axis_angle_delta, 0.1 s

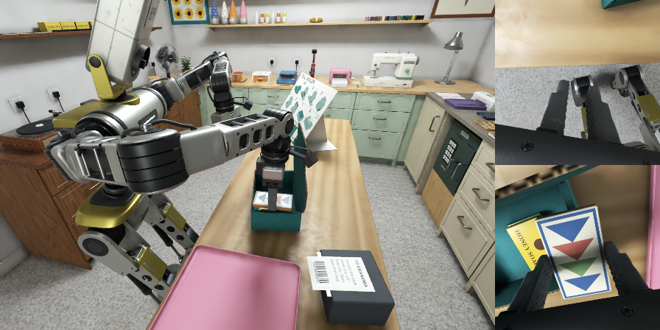R 480 -140 107, 0 0 -100, -12 -99 0, 57. L 330 130 136, 12 -6 -99, -42 -91 0, 20. Base. Camera 465 -660 514, -9 86 -51, 100 9 -2

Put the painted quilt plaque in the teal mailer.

right position: 0.3 4.9 -1.2; rotation: 0.08 -0.06 1.00 5.4; gripper: 5.3
left position: 0.0 0.0 0.0; rotation: -1.00 -0.06 -0.05 0.1
base: 0.0 0.0 0.0
